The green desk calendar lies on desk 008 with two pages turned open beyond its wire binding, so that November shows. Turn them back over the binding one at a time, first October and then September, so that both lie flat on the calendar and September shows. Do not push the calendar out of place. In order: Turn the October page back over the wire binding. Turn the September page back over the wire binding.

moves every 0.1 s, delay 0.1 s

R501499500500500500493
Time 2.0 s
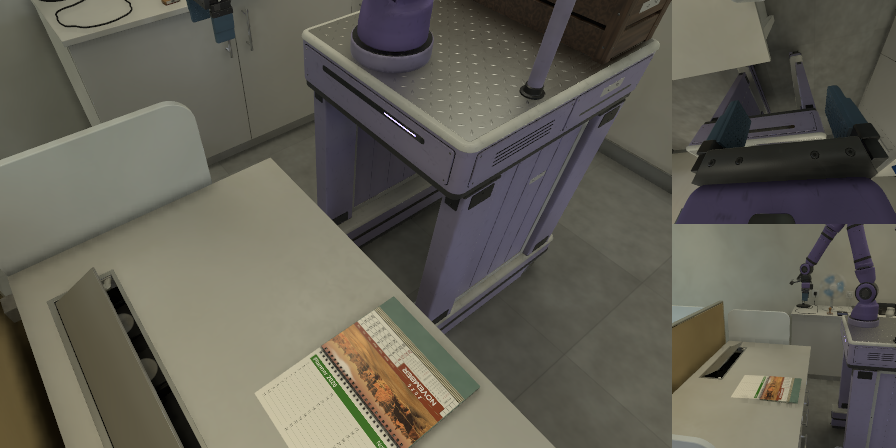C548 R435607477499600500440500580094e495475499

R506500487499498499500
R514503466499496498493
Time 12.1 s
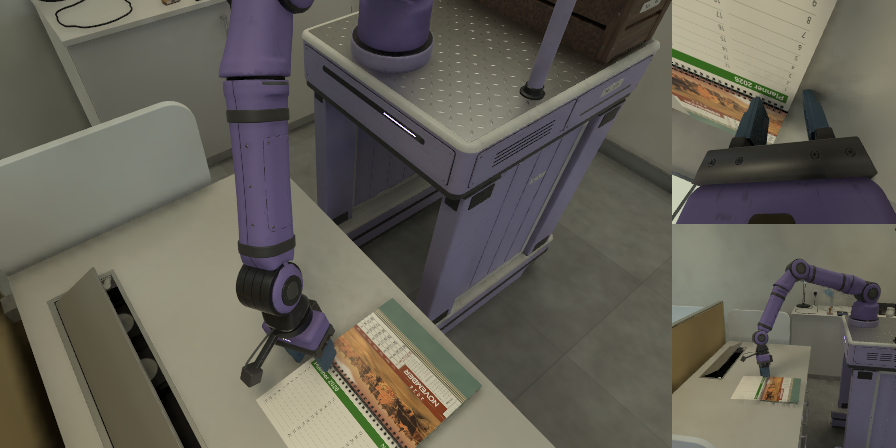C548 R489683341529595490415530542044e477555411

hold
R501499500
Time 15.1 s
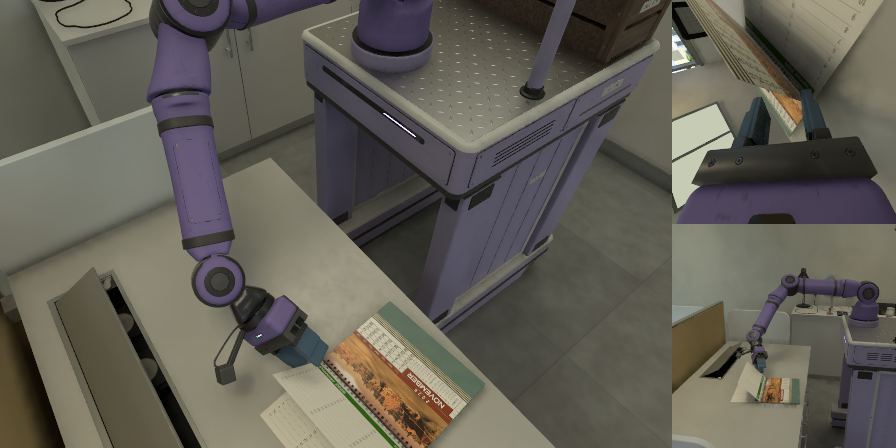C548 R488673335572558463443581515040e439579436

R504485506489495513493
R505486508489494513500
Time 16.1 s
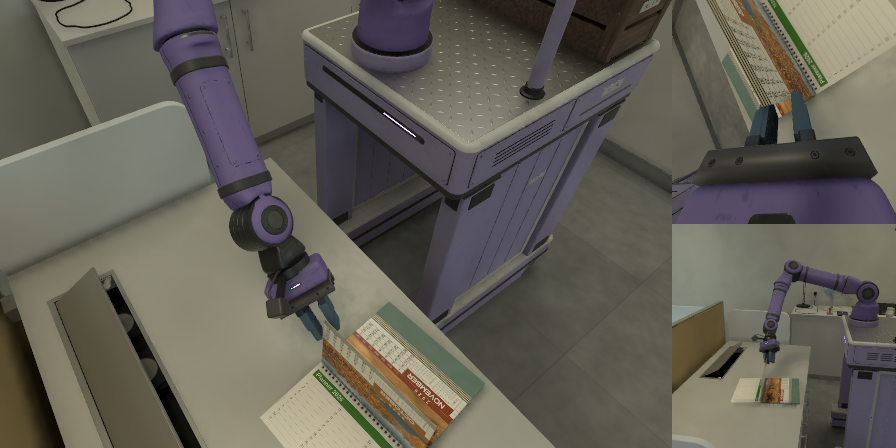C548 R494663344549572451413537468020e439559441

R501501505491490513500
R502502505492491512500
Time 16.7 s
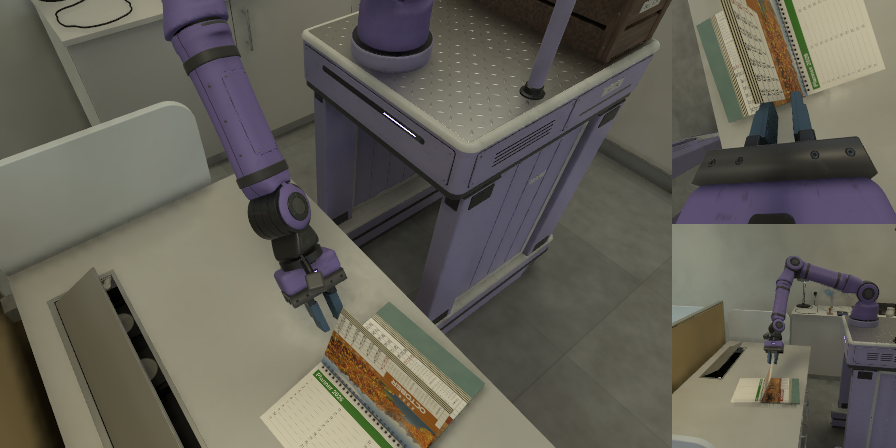C548 R495664347539574446417503444020e443553439

R510503509493491514504
R511505509493491514500
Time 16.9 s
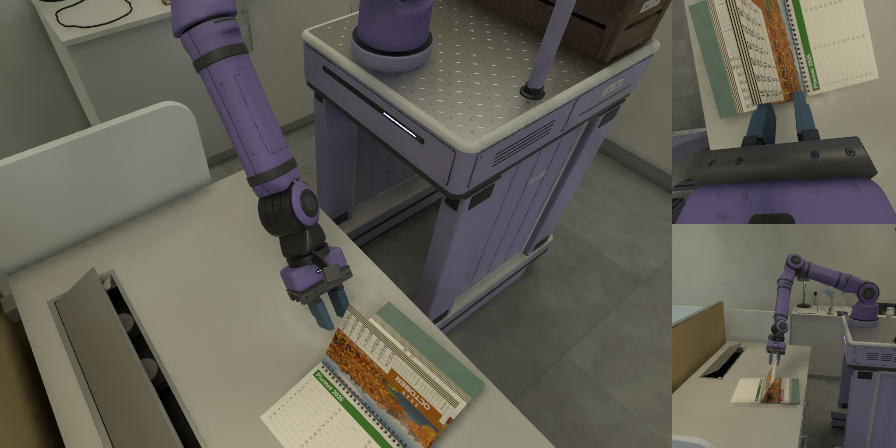C548 R497665349535575444422491438025e446549437

R511506508493490514506
R509507507493491514500
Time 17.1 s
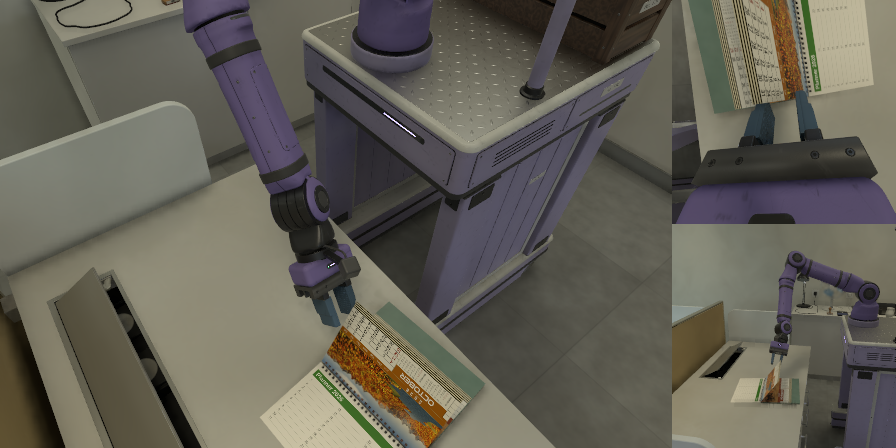C548 R499666351531575442428479434029e452546433

R509509507493491514506
R509512506494491514500
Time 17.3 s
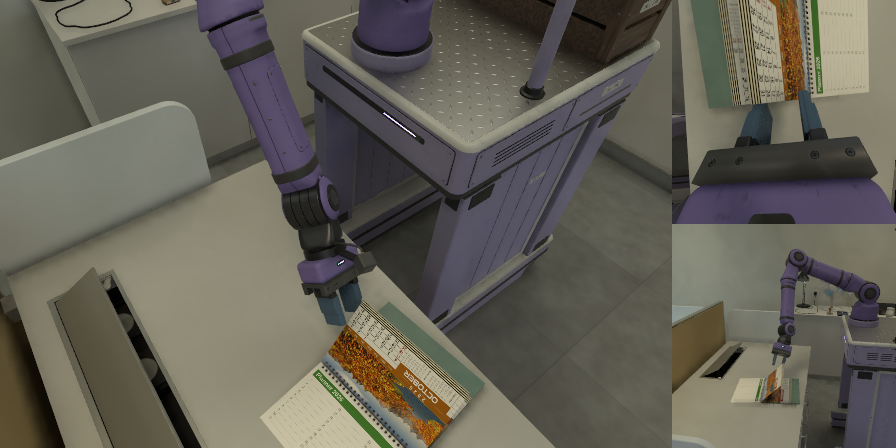C548 R501668352528575440436468430035e457543429

R509515505495491515504
R508518504496491515500
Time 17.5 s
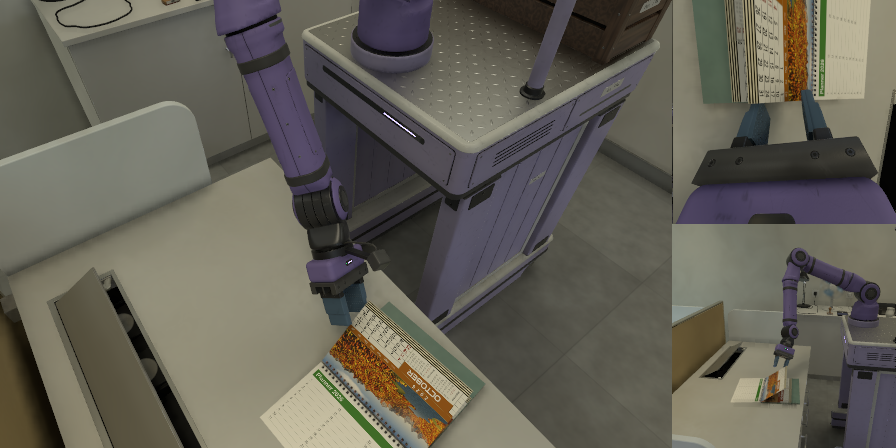C548 R503671353524575438445458428041e464542425

R506519505498493515500
R502514506503497512500
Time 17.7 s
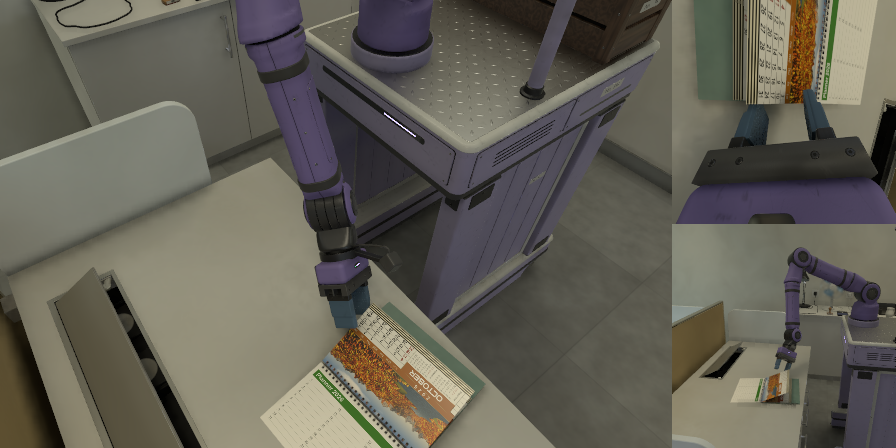C548 R505675354520575437455450426045e472542419

R498507506507501508500
R494504507509504506500
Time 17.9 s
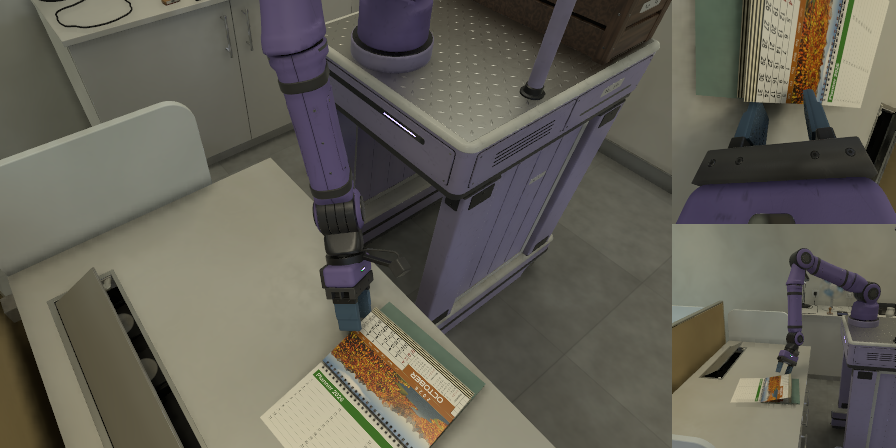C548 R506678355516577438462447424045e481541414

R494502507508504504500
R497500504505503502500
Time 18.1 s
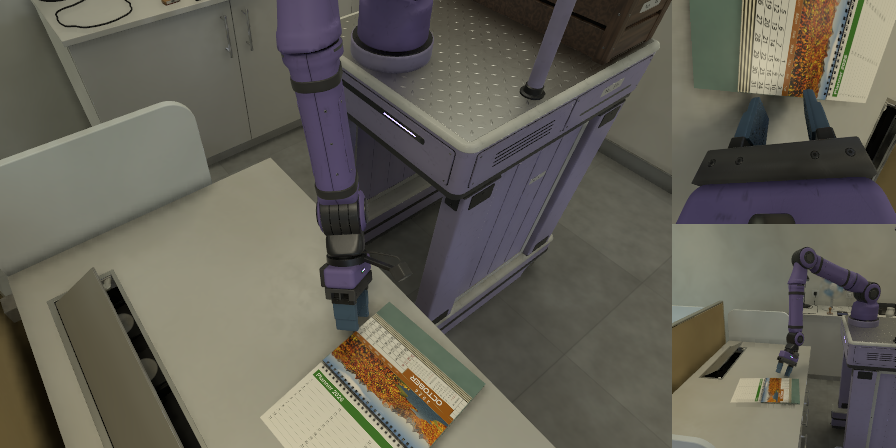C548 R504680357509582444463451421045e487540412

R499499502
hold
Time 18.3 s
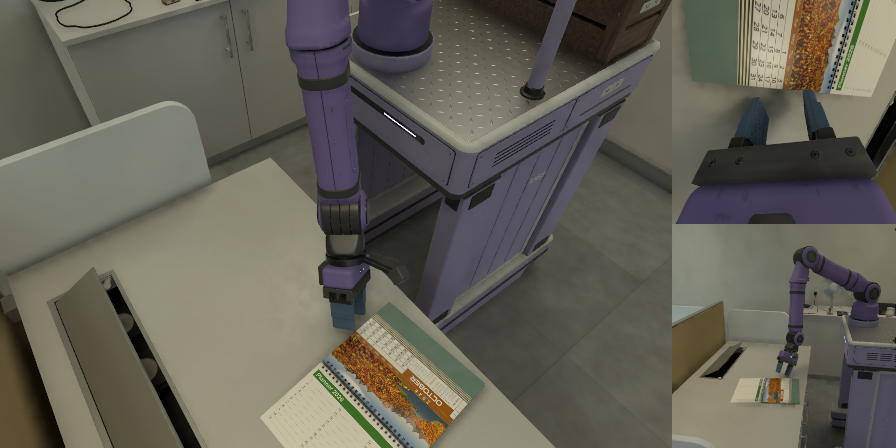C548 R503680358507585447462453420045e490538412

hold
hold
hold
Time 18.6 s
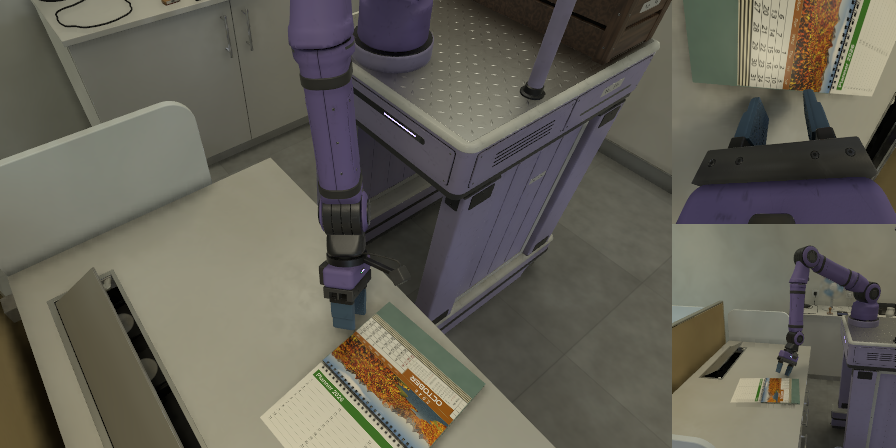C548 R503680358506585447461454420045e491538412

R500500501
R499500502
hold
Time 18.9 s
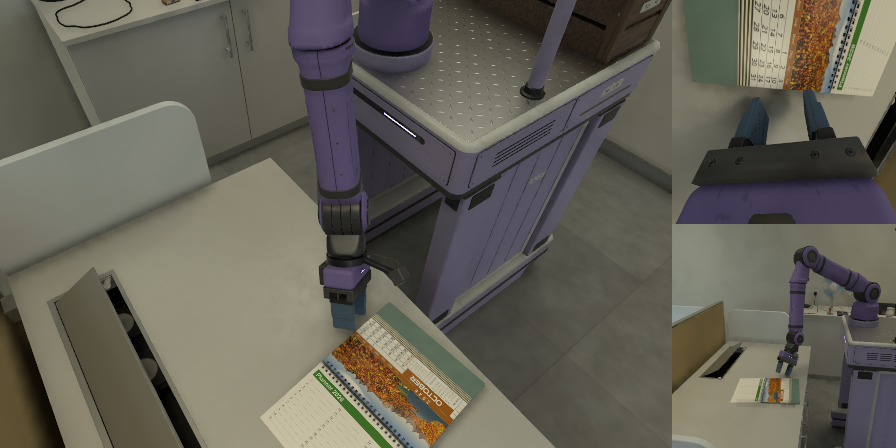C548 R503681358506585447461454420045e491538412

hold
hold
R491494500505511495500
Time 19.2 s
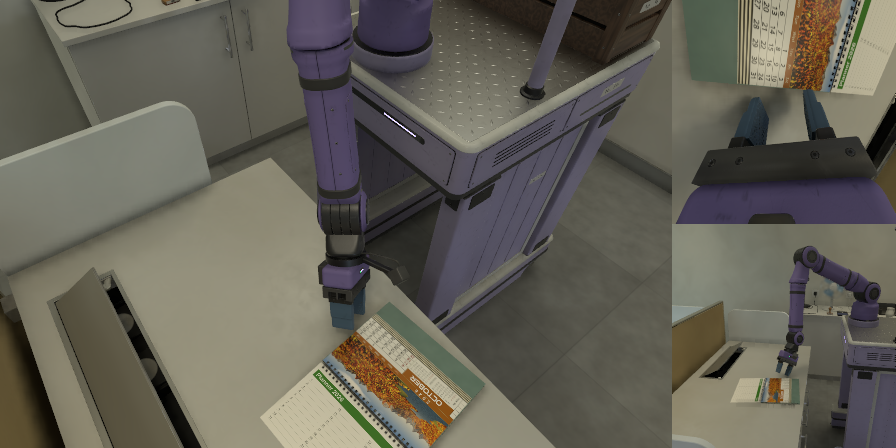C548 R503681358506585447461454420045e490538412

R482490500510523490500
R482491497512527488500
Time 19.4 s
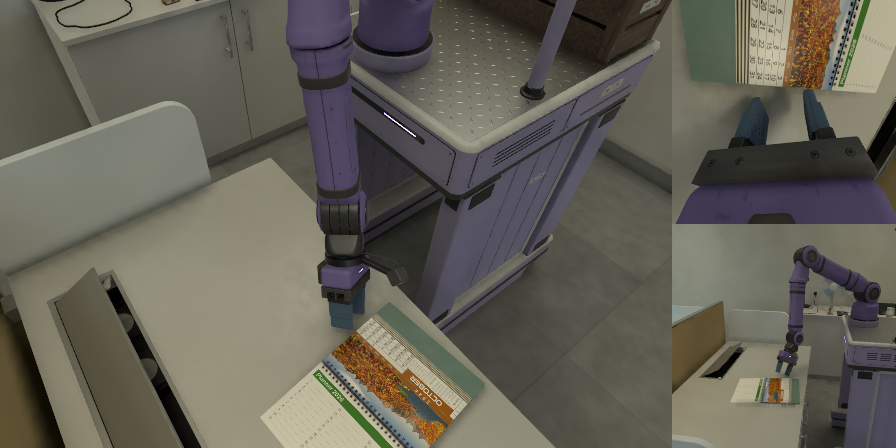C548 R501680358506586450455457422045e489537413

R488494493512527488500
R490496491511527489500
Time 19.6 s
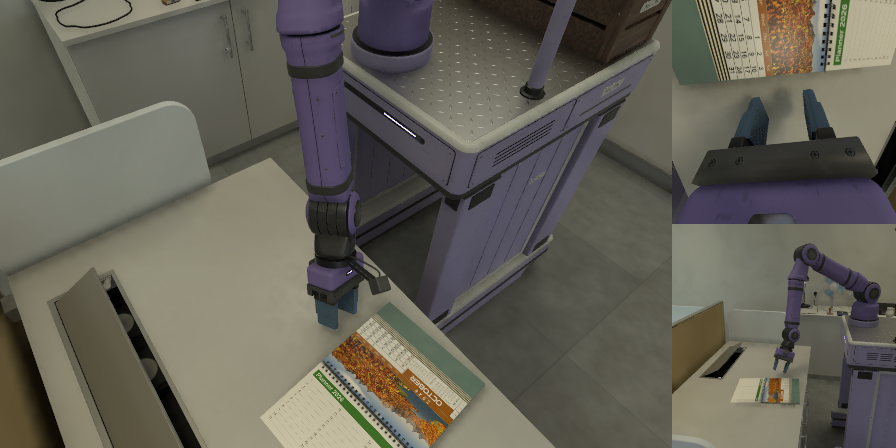C548 R497678357504590457436469430045e488535414

R492497490511527489500
R493498490512527488500
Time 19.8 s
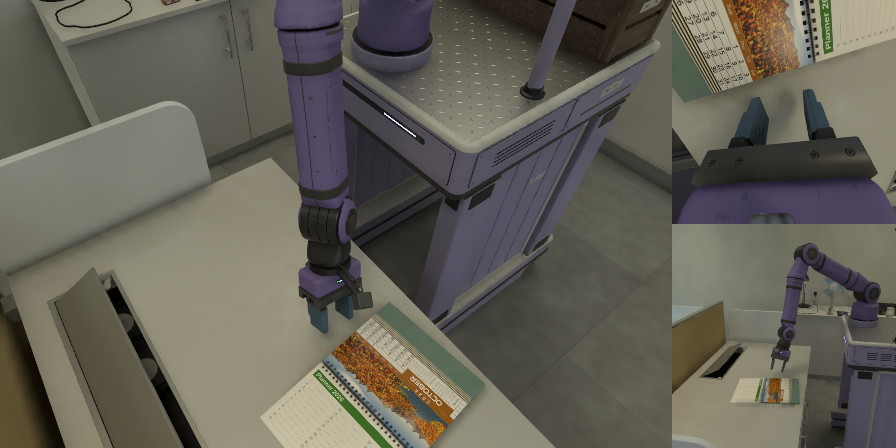C548 R495677355504593464420481443045e489535414

R494499490512527488500
R494500488512527488500
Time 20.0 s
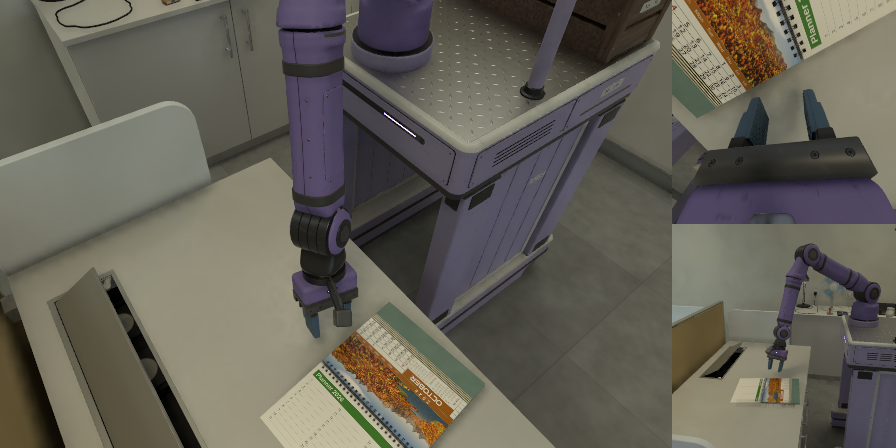C548 R493677353506596472409494460045e491536413

R496501486512527488500e515513488
R497504485511527489500
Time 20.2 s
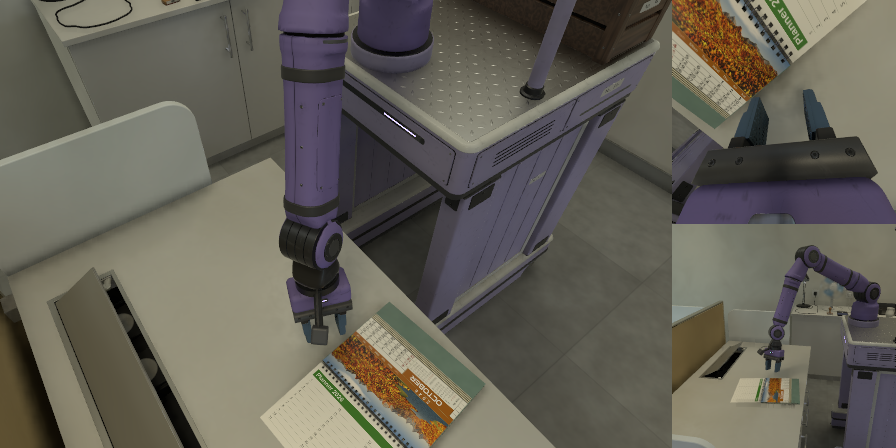C548 R492677350510597479402506480045e494538411

R499507483511527489500
R499510482511526488500
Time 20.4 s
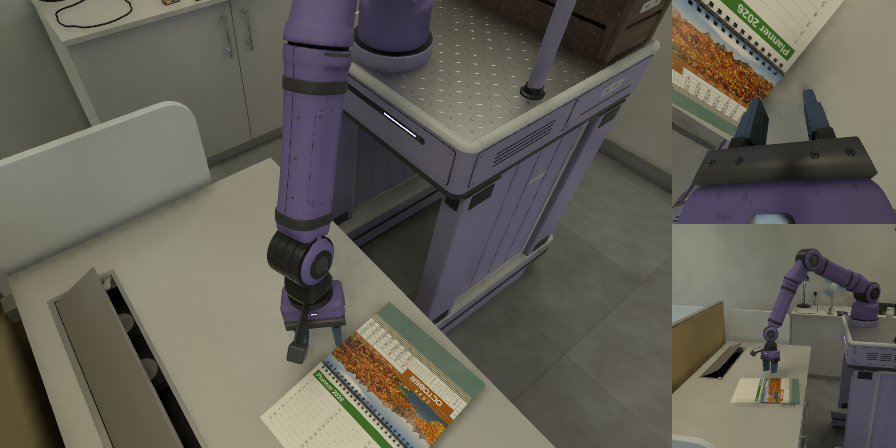C548 R491678346515598485401516501045e497542408

R500511481511525489500
R501509489506515494500
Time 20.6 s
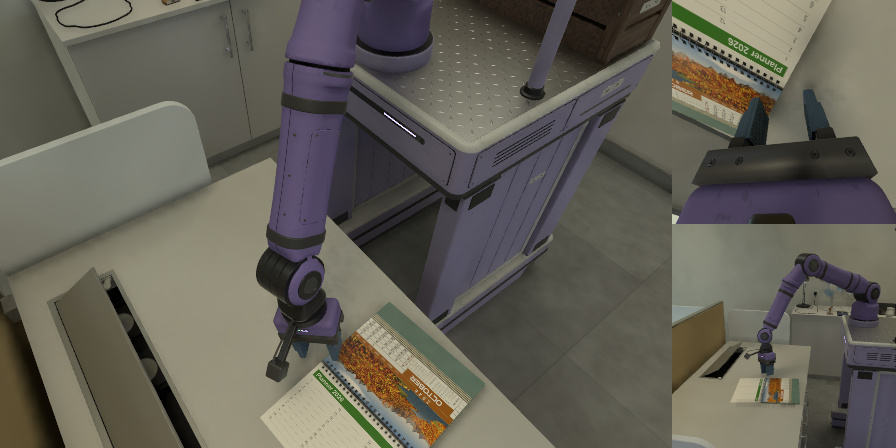C548 R491681342522597490406524523045e498548405

R501506496502505498500
R500502500
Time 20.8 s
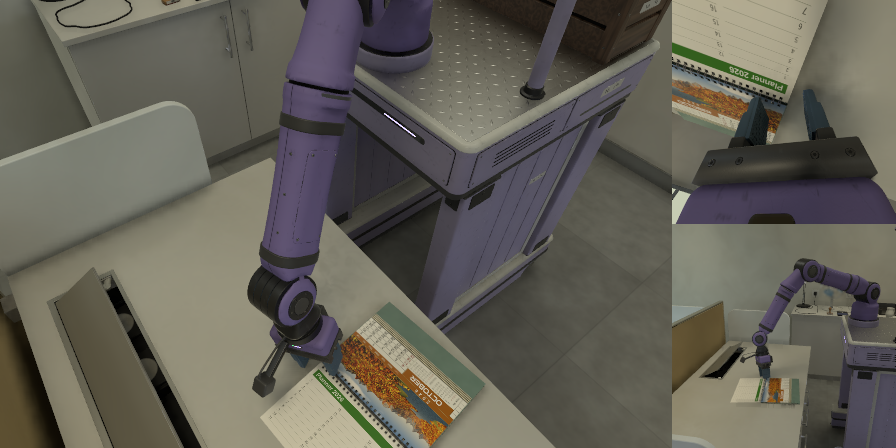C548 R491683339526596493411527537045e499553403

R501500501
hold
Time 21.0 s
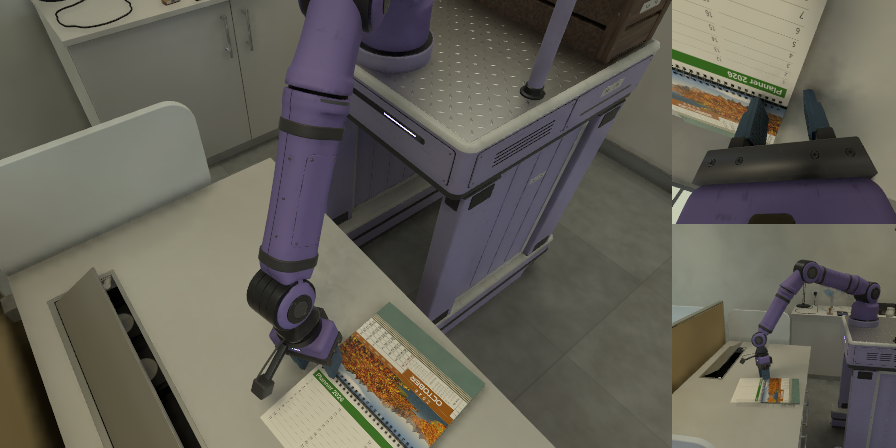C548 R491684339527596493411527537045e499554403

hold
R501500498500499500500
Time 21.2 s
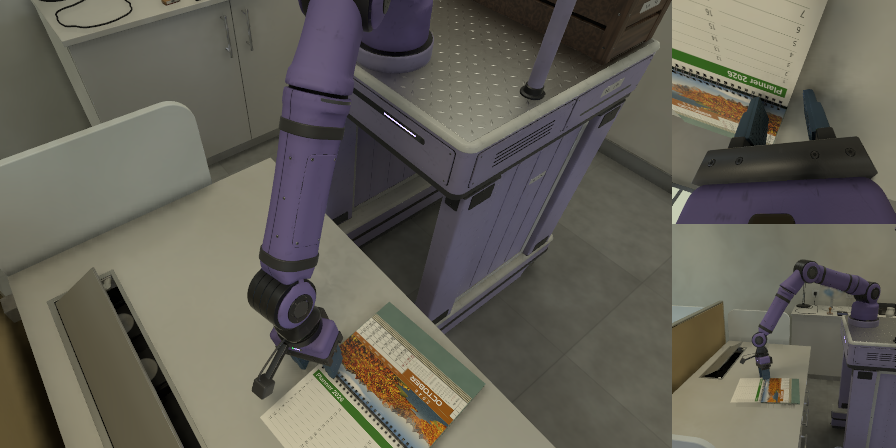C548 R491684339527596493411527537045e499554403

R502500495499498499500
R503499495498498497500
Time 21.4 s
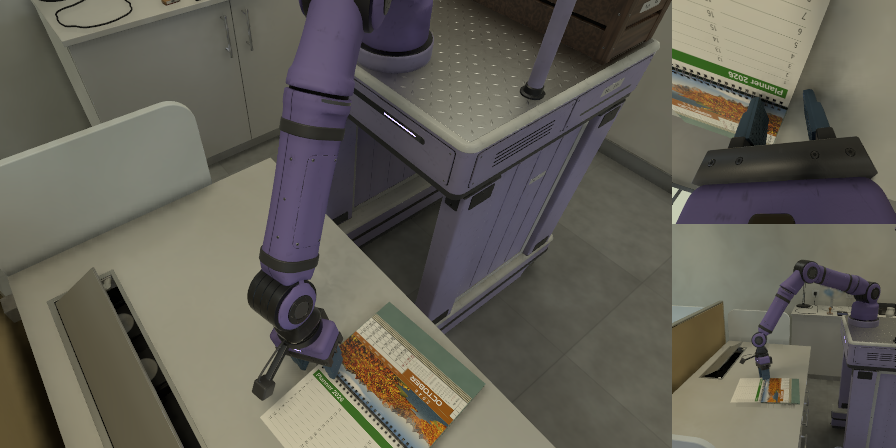C548 R491684338527596493411527536045e499554403

R501499497498499495500
R501498498497500492500
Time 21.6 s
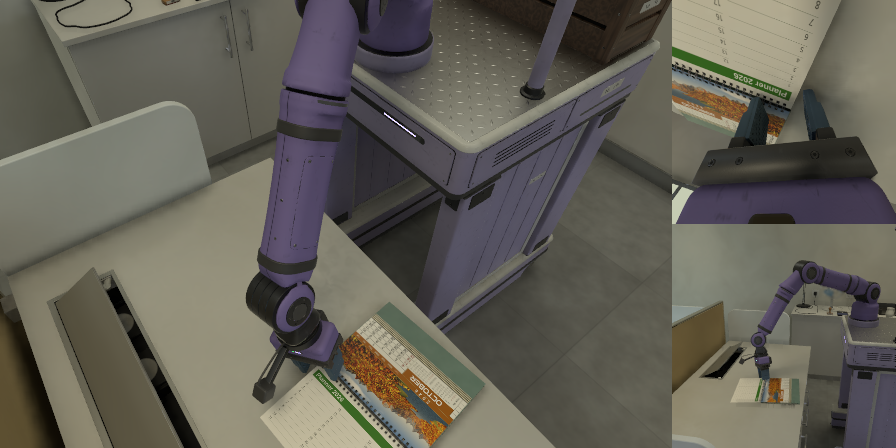C548 R492684337529595492411530535045e498555403

R501497497495500489500
R500497498495499488500
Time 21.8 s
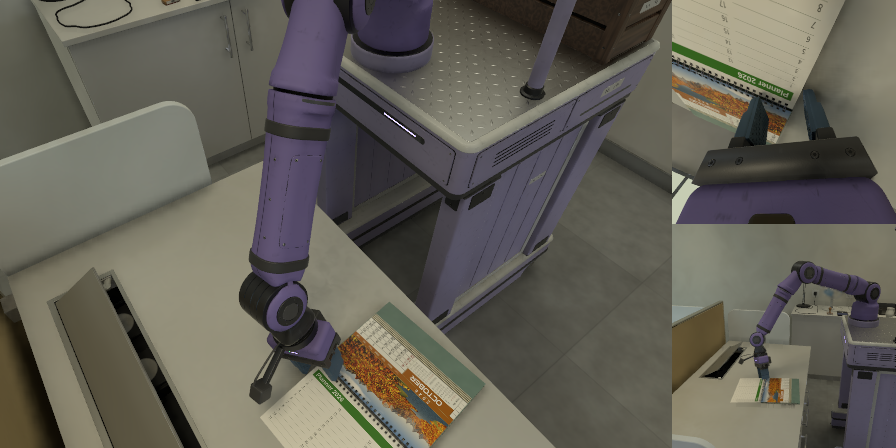C548 R492683337535593490414537535045e494555404

R500497499495499487500
R500495499494500486500
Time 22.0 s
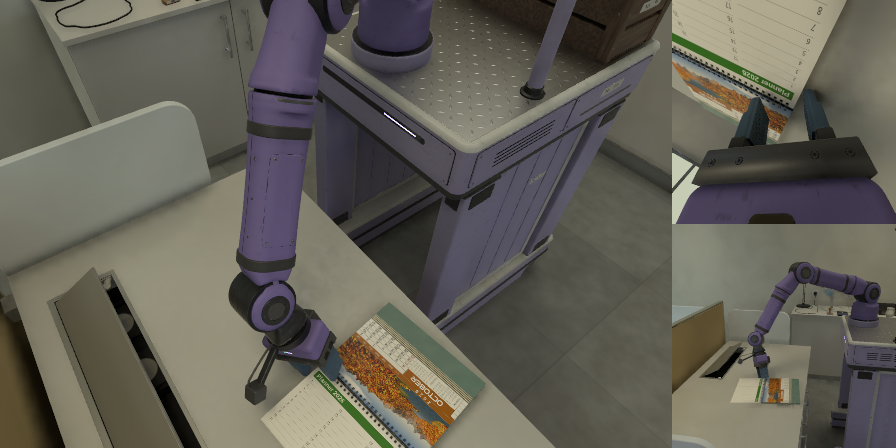C548 R492682336544589487417546533045e487557406

R500494499494500485500
R499493499493500484500
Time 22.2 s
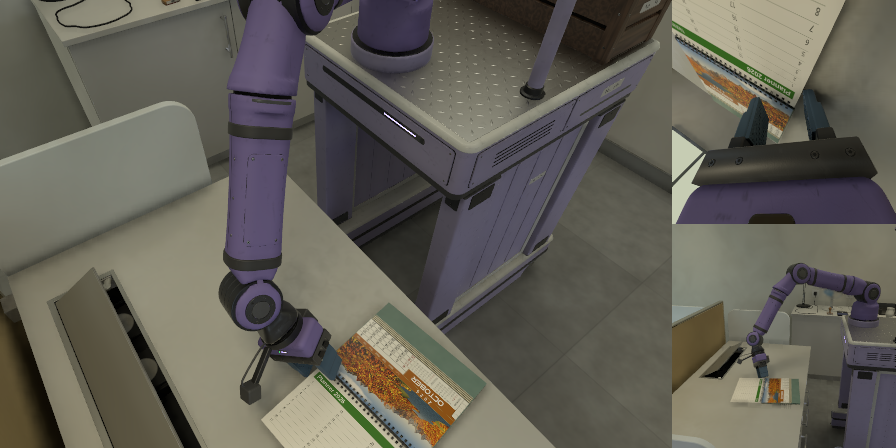C548 R491681336553583483423556531045e480559408

R499491499493500483500e470517513
R498491498493500483500
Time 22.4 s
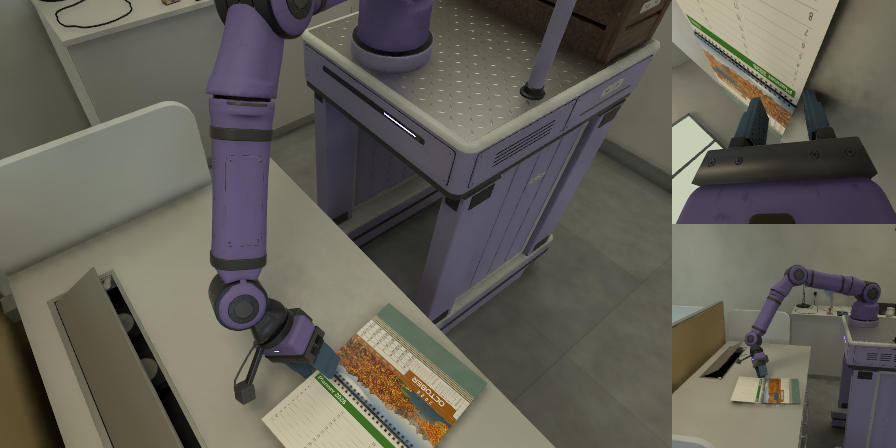C548 R491680335563575479430566527045e473562411

R498492497493500483500
R497492497494501485500
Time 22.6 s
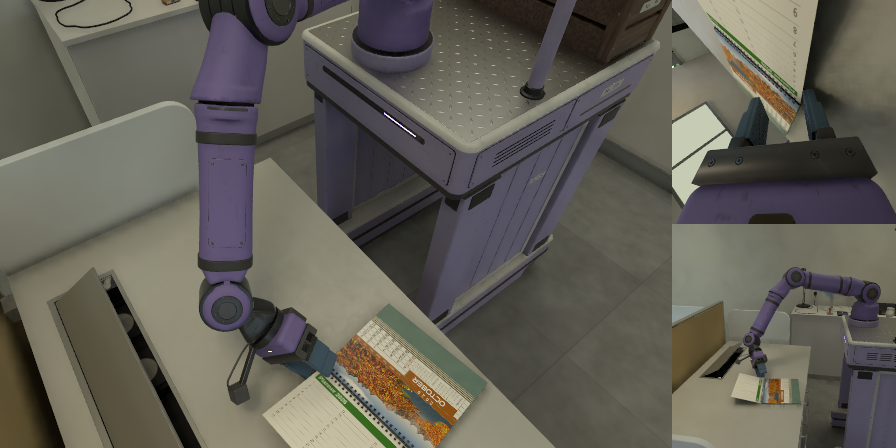C548 R491678335572565476439576524045e467566414

R498493496495501488500
R499496497497500493500
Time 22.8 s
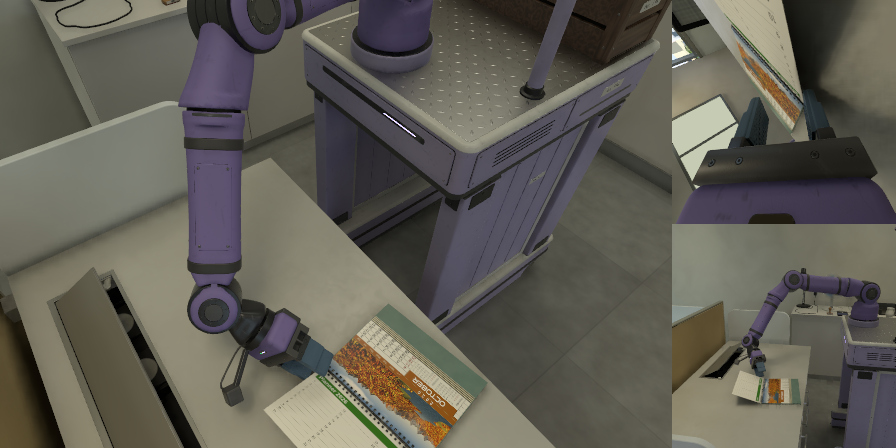C548 R490677334579556473448583521045e462571416

hold
R501498500500500499500
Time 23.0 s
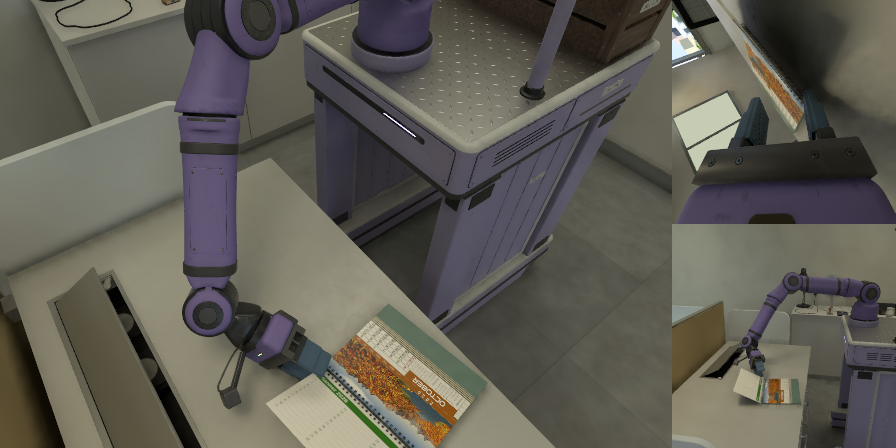C548 R490676333581552472452585519045e460574417

hold
hold
